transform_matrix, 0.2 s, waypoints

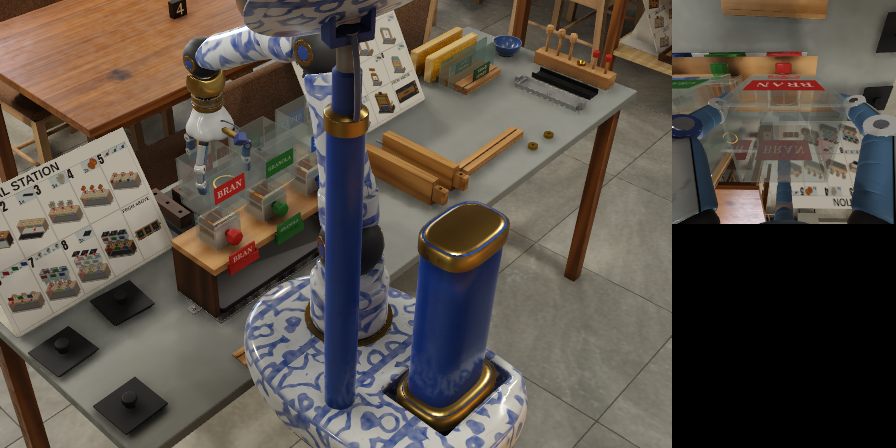R 458 -30 331, 1 -1 -100, 50 87 -1, 109, tips 0 -64 147, 54 32 146, -52 30 147. Base. Camera -711 868 1342, 53 -58 -62, -73 -69 1
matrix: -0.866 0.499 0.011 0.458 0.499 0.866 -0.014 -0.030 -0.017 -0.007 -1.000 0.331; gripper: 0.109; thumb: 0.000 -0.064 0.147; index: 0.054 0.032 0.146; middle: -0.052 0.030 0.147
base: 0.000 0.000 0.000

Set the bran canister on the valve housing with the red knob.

matrix: -0.866 0.500 0.013 0.458 0.500 0.866 -0.014 -0.030 -0.018 -0.006 -1.000 0.326; gripper: 0.094; thumb: 0.001 -0.039 0.147; index: 0.018 0.008 0.140; middle: -0.022 0.015 0.144
